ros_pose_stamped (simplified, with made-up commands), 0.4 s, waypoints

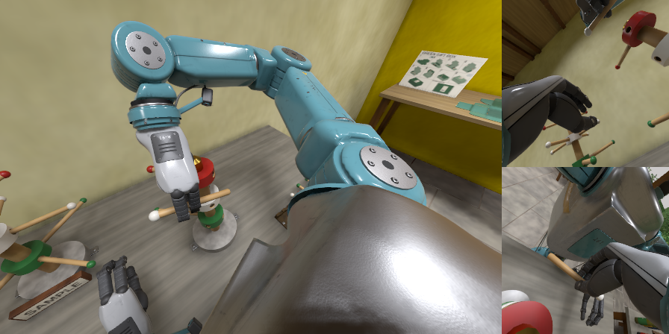R 296 -164 340, 11 5 -99, -81 58 -6, 8, tips 15 35 125, 21 57 125, 5 58 126. L 400 -29 191, 88 -39 -26, -26 5 -97, 20, tips 15 -29 124, 21 -64 126, 4 -64 125. Base. Head -60 44. Camera 114 -71 596, 36 -62 -69, -87 -50 0
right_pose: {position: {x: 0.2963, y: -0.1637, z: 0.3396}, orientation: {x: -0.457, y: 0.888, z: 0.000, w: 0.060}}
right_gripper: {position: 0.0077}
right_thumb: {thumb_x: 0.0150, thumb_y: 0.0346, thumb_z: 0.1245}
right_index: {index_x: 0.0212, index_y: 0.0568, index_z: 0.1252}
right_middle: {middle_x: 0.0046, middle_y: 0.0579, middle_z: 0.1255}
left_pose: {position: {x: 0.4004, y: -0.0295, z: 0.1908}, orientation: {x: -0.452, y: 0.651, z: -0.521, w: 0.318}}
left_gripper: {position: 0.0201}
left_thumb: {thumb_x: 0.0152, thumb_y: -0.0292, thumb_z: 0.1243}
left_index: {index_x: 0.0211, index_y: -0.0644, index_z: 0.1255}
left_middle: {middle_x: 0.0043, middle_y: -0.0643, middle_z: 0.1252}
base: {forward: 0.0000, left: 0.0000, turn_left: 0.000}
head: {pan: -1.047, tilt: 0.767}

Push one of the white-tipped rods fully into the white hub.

right_pose: {position: {x: 0.3635, y: -0.1371, z: 0.2673}, orientation: {x: -0.523, y: 0.851, z: -0.021, w: 0.041}}
right_gripper: {position: 0.0000}
right_thumb: {thumb_x: 0.0164, thumb_y: 0.0459, thumb_z: 0.1211}
right_index: {index_x: 0.0208, index_y: 0.0512, index_z: 0.1233}
right_middle: {middle_x: 0.0047, middle_y: 0.0535, middle_z: 0.1237}
left_pose: {position: {x: 0.4007, y: -0.0297, z: 0.1917}, orientation: {x: -0.451, y: 0.651, z: -0.521, w: 0.318}}
left_gripper: {position: 0.0194}
left_thumb: {thumb_x: 0.0152, thumb_y: -0.0284, thumb_z: 0.1247}
left_index: {index_x: 0.0218, index_y: -0.0635, index_z: 0.1257}
left_middle: {middle_x: 0.0043, middle_y: -0.0648, middle_z: 0.1255}
base: {forward: -0.0001, left: 0.0000, turn_left: -0.001}
